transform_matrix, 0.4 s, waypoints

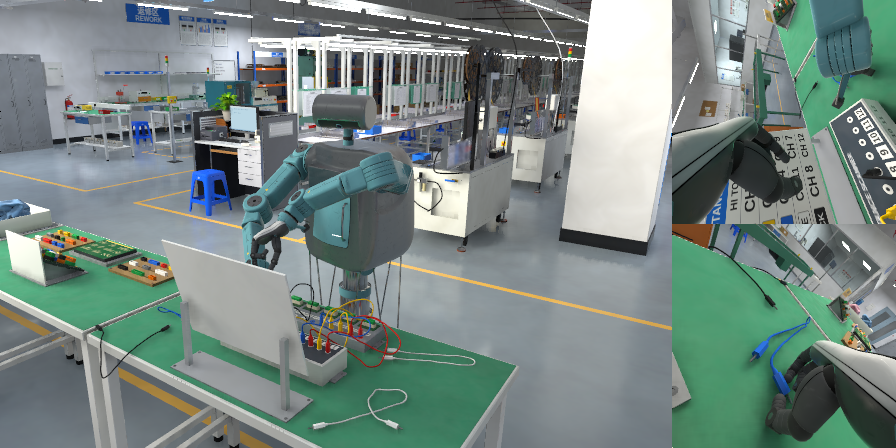R 517 -75 -4, 0 0 -100, 58 -81 0, 10, tips 18 29 107, 18 65 108, 6 44 74. L 518 164 264, 41 41 -82, -71 71 0, 14, tips 15 -26 124, 15 -67 125, 6 -44 75. Base. Camera 1312 1418 832, -62 -73 -28, -76 65 1
right matrix: 0.814 0.581 -0.003 0.517 0.581 -0.814 -0.001 -0.075 -0.003 -0.001 -1.000 -0.004; gripper: 0.010; thumb: 0.018 0.029 0.107; index: 0.018 0.065 0.108; middle: 0.006 0.044 0.074
left matrix: -0.577 -0.708 0.407 0.518 -0.581 0.706 0.406 0.164 -0.574 -0.002 -0.819 0.264; gripper: 0.014; thumb: 0.015 -0.026 0.124; index: 0.015 -0.067 0.125; middle: 0.006 -0.044 0.075
base: 0.000 0.000 0.000

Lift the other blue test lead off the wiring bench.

right matrix: 0.813 0.583 -0.003 0.517 0.583 -0.813 -0.001 -0.075 -0.003 -0.001 -1.000 -0.004; gripper: 0.003; thumb: 0.018 0.034 0.107; index: 0.018 0.059 0.108
left matrix: -0.577 -0.708 0.406 0.518 -0.580 0.706 0.406 0.164 -0.574 -0.002 -0.819 0.264; gripper: 0.015; thumb: 0.015 -0.026 0.125; index: 0.015 -0.068 0.125; middle: 0.006 -0.044 0.074
